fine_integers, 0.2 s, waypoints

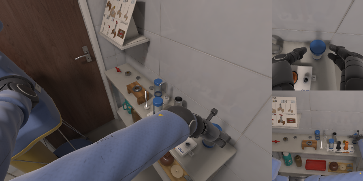R 681 -839 144, 69 -11 -72, -15 -99 0, 70, tips 0 -47 177, 15 46 178, -15 46 178. Base. Camera 227 -919 716, 45 62 -65, 76 -65 -9
68116,-83919,14388,28534,-2180,11516,7019,0,-4694,17676,1517,4583,17800,-1517,4567,17796,0,0,0

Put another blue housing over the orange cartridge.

69689,-84108,12800,28480,-2190,11551,7045,0,-4720,17678,1517,4592,17817,-1517,4573,17831,3,-2,0
